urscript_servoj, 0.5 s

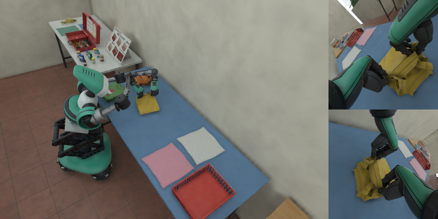R joints 142 1 -97 82 84 -106 115, 570 59 94, 0 -1 -100, 76 -65 0, 3, tips 16 33 124, 21 51 126, 4 53 125, -13 48 122, -28 49 109. L joints 122 6 -64 26 106 -101 -74, 686 49 97, -1 0 -100, 22 97 0, 1, tips 16 -31 124, 21 -48 125, 4 -46 125, -13 -47 122, -27 -49 109. Torso joints 53. Base. Camera 308 -1408 1395, 24 67 -70, 96 -26 7
servoj([2.4747, 0.0259, -1.6846, 1.4308, 1.4712, -1.8549, 1.9997]) # right
rq_move(246) # right
set_thumb([0.016, 0.033, 0.124]) # right
set_index([0.021, 0.051, 0.126]) # right
set_middle([0.004, 0.053, 0.125]) # right
set_ring([-0.013, 0.048, 0.122]) # right
set_little([-0.028, 0.049, 0.109]) # right
servoj([2.1248, 0.0963, -1.1138, 0.4540, 1.8516, -1.7624, -1.2997]) # left
rq_move(253) # left
set_thumb([0.016, -0.031, 0.124]) # left
set_index([0.021, -0.048, 0.125]) # left
set_middle([0.004, -0.046, 0.125]) # left
set_ring([-0.013, -0.047, 0.122]) # left
set_little([-0.027, -0.049, 0.109]) # left
set_torso([0.053])
set_base([0.000, 0.000, 0.0000])

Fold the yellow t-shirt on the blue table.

servoj([2.4847, 0.0910, -1.6788, 1.4593, 1.4662, -1.8591, 1.9591]) # right
rq_move(255) # right
set_thumb([0.021, 0.075, 0.102]) # right
set_index([0.018, 0.026, 0.112]) # right
set_middle([0.005, 0.041, 0.119]) # right
set_ring([-0.012, 0.048, 0.122]) # right
set_little([-0.027, 0.050, 0.109]) # right
servoj([2.1901, -0.0566, -1.0404, 0.1924, 1.7588, -1.7957, -1.3905]) # left
rq_move(255) # left
set_thumb([0.020, -0.071, 0.105]) # left
set_index([0.018, -0.027, 0.113]) # left
set_middle([0.005, -0.036, 0.119]) # left
set_torso([0.054])
